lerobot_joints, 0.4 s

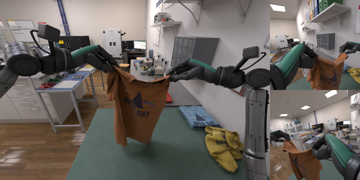R joints 34 15 11 117 71 -80 26, 484 -133 1306, 11 88 -46, 89 13 44, 0, tips 16 44 122, 20 59 126, 4 55 124, -12 51 122, -28 53 110. L joints 54 51 -25 125 67 -54 51, 473 73 1339, 28 -71 -65, -84 15 -53, 0, tips 15 -49 121, 21 -59 127, 4 -54 125, -13 -48 122, -27 -50 109. Torso joints 363. Base. Head 0 26. Camera 105 0 1450, 89 0 -46, 0 -100 0
{"right_j1.pos": 34.2, "right_j2.pos": 14.8, "right_j3.pos": 10.6, "right_j4.pos": 116.6, "right_j5.pos": 71.1, "right_j6.pos": -80.0, "right_j7.pos": 26.0, "right_grip.pos": 0, "right_thumb_x.pos": 16.5, "right_thumb_y.pos": 44.4, "right_thumb_z.pos": 121.8, "right_index_x.pos": 19.8, "right_index_y.pos": 58.6, "right_index_z.pos": 125.7, "right_middle_x.pos": 4.2, "right_middle_y.pos": 54.8, "right_middle_z.pos": 124.4, "right_ring_x.pos": -12.4, "right_ring_y.pos": 51.2, "right_ring_z.pos": 122.0, "right_little_x.pos": -27.9, "right_little_y.pos": 52.8, "right_little_z.pos": 109.6, "left_j1.pos": 53.9, "left_j2.pos": 50.8, "left_j3.pos": -24.7, "left_j4.pos": 124.9, "left_j5.pos": 66.8, "left_j6.pos": -54.4, "left_j7.pos": 51.1, "left_grip.pos": 0, "left_thumb_x.pos": 14.7, "left_thumb_y.pos": -49.2, "left_thumb_z.pos": 121.0, "left_index_x.pos": 21.2, "left_index_y.pos": -58.7, "left_index_z.pos": 127.3, "left_middle_x.pos": 3.9, "left_middle_y.pos": -53.7, "left_middle_z.pos": 125.0, "left_ring_x.pos": -12.7, "left_ring_y.pos": -48.2, "left_ring_z.pos": 121.9, "left_little_x.pos": -27.3, "left_little_y.pos": -49.9, "left_little_z.pos": 108.9, "t1.pos": 362.9, "forward.pos": 0.0, "left.pos": 0.0, "turn_left.pos": 0.0, "pan.pos": 0.0, "tilt.pos": 26.1}

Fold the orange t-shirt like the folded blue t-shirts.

{"right_j1.pos": 34.2, "right_j2.pos": 14.8, "right_j3.pos": 10.6, "right_j4.pos": 116.6, "right_j5.pos": 71.1, "right_j6.pos": -80.0, "right_j7.pos": 26.0, "right_grip.pos": 0, "right_thumb_x.pos": 19.2, "right_thumb_y.pos": 66.4, "right_thumb_z.pos": 110.7, "right_index_x.pos": 19.6, "right_index_y.pos": 41.0, "right_index_z.pos": 118.3, "right_middle_x.pos": 4.8, "right_middle_y.pos": 48.4, "right_middle_z.pos": 121.4, "right_ring_x.pos": -12.5, "right_ring_y.pos": 51.1, "right_ring_z.pos": 122.1, "right_little_x.pos": -27.9, "right_little_y.pos": 52.8, "right_little_z.pos": 109.6, "left_j1.pos": 53.9, "left_j2.pos": 50.8, "left_j3.pos": -24.7, "left_j4.pos": 124.9, "left_j5.pos": 66.8, "left_j6.pos": -54.4, "left_j7.pos": 51.1, "left_grip.pos": 0, "left_thumb_x.pos": 19.2, "left_thumb_y.pos": -68.4, "left_thumb_z.pos": 109.8, "left_index_x.pos": 19.7, "left_index_y.pos": -35.2, "left_index_z.pos": 117.8, "left_middle_x.pos": 4.7, "left_middle_y.pos": -46.3, "left_middle_z.pos": 121.1, "left_ring_x.pos": -12.7, "left_ring_y.pos": -48.1, "left_ring_z.pos": 121.9, "left_little_x.pos": -27.2, "left_little_y.pos": -50.8, "left_little_z.pos": 108.9, "t1.pos": 362.9, "forward.pos": 0.0, "left.pos": 0.1, "turn_left.pos": 0.0, "pan.pos": -0.1, "tilt.pos": 26.3}
